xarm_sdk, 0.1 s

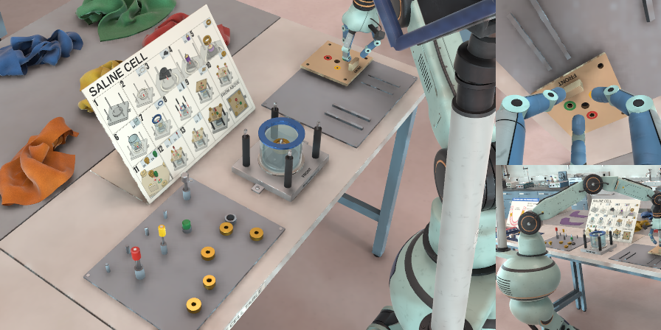R 468 -477 79, 8 0 -100, 86 51 7, 38, tips 0 -27 147, 24 14 146, -23 14 146. Base. Camera -181 870 1100, 43 -57 -70, -80 -60 -1
arm.set_servo_cartesian([467.5, -477.2, 79.3, 175.9, 2.3, 120.7])
arm.set_gripper_position(228)
arm.move_thumb(0.0, -26.6, 146.5)
arm.move_index(23.7, 13.5, 146.0)
arm.move_middle(-23.5, 13.8, 146.4)
base.move(0.0, 0.0, 0.0)

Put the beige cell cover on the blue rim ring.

arm.set_servo_cartesian([468.2, -478.1, 70.3, 175.9, 2.7, 120.6])
arm.set_gripper_position(229)
arm.move_index(23.8, 13.5, 146.0)
arm.move_middle(-23.5, 13.9, 146.3)
base.move(-0.1, 0.1, 0.0)
